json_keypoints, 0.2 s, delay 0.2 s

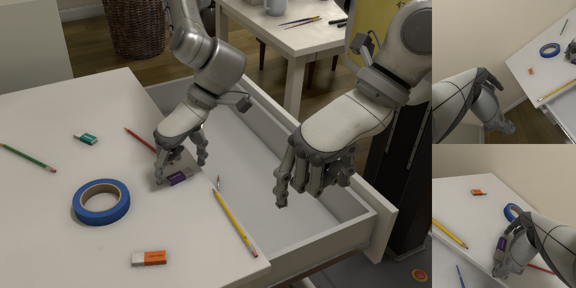R 654 39 183, -1 0 -100, 100 9 -1, 55, tips 11 2 134, 16 100 136, 7 47 80, -11 43 71. L 578 346 363, 0 0 -100, -100 0 0, 55, tips 11 -2 134, 16 -100 135, 7 -47 81, -11 -44 71. Camera 888 682 777, -35 -71 -61, -90 44 0
{"right": {"points": [654.2, 39.0, 302.8, 616.0, 35.8, 183.1, 691.1, 42.4, 182.6], "thumb": [10.6, 1.8, 134.0], "index": [16.4, 99.9, 135.6], "middle": [6.6, 47.0, 80.2], "ring": [-10.8, 43.5, 71.2]}, "left": {"points": [578.1, 346.1, 482.7, 540.0, 345.9, 362.8, 615.5, 345.9, 362.6], "thumb": [10.6, -1.7, 133.7], "index": [16.2, -100.1, 135.3], "middle": [6.5, -46.6, 80.8], "ring": [-11.0, -43.5, 71.5]}}

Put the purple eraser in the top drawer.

{"right": {"points": [653.9, 38.5, 293.2, 616.5, 35.8, 173.4, 689.6, 41.5, 172.9], "thumb": [10.8, 2.4, 133.7], "index": [16.2, 98.5, 135.6], "middle": [6.6, 47.0, 81.1]}, "left": {"points": [577.6, 345.8, 483.4, 539.7, 345.6, 363.5, 614.9, 345.6, 363.3], "thumb": [10.3, -1.4, 133.6], "index": [16.4, -99.8, 135.2], "middle": [6.3, -46.6, 81.2], "ring": [-11.0, -43.5, 71.4]}}
